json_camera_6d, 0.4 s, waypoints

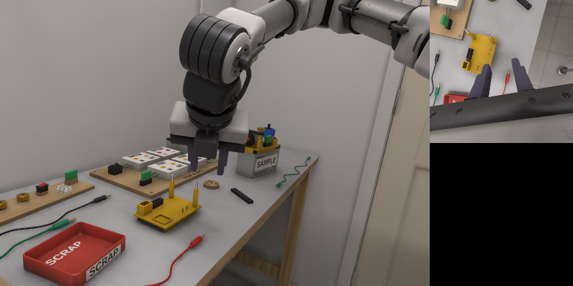R -13 39 493, -6 65 76, 99 13 -4, 36. Base. Camera 1079, 10 -97 -23
{"arm": {"position": [-0.013, 0.039, 0.493], "rotation": [0.129, -0.749, 0.650, 0.990, 0.135, -0.042], "gripper": 0.036}, "base": [0.000, 0.000, 0.000]}

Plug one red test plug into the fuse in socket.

{"arm": {"position": [-0.038, 0.125, 0.484], "rotation": [0.063, -0.860, 0.506, 0.996, 0.089, 0.027], "gripper": 0.036}, "base": [0.000, 0.000, 0.000]}
